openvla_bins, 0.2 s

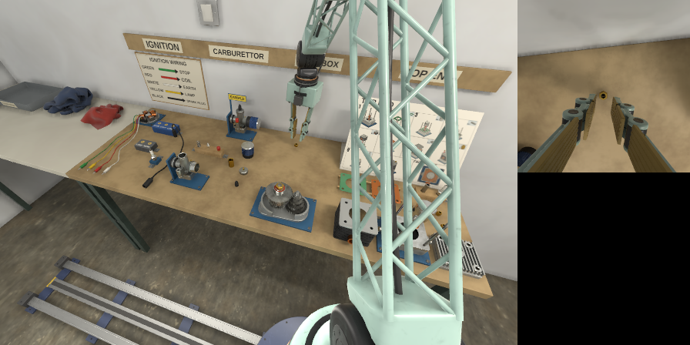R 180 -176 1011, 0 71 70, 85 37 -38, 30. Base. Camera 669, 0 -70 -71

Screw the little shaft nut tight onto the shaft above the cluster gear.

128 134 138 130 116 116 43 128 128 128
